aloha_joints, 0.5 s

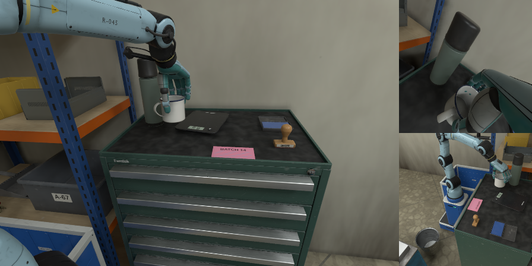R joints -69 -16 15 98 17 49 -28, 380 498 117, -1 0 -100, 1 100 0, 74, tips 18 11 148, 25 102 150, 5 104 149, -15 97 145, -32 99 130. Camera 594 -174 324, -16 89 -42, 99 15 -4
[-1.196, -0.281, 0.260, 1.718, 0.290, 0.858, -0.483, 0.65, 0.018, 0.011, 0.148, 0.025, 0.102, 0.150, 0.005, 0.104, 0.149, -0.015, 0.097, 0.145, -0.032, 0.099, 0.130]

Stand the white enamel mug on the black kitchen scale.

[-1.162, -0.033, 0.242, 1.489, 0.167, 0.815, -0.285, 0.52, 0.018, 0.029, 0.147, 0.025, 0.091, 0.149, 0.005, 0.096, 0.149, -0.015, 0.096, 0.145, -0.032, 0.099, 0.130]
